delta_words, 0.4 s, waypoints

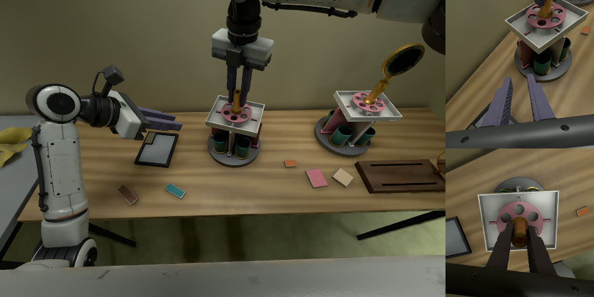R 42 342 416, 0 100 0, 88 0 -48, 24. L -141 382 365, 56 68 48, 64 1 -76, 26. Base. Camera 563, 0 81 58, 100 0 0

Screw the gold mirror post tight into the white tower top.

R right 0 cw 48 close 10 L up 1 B500500500
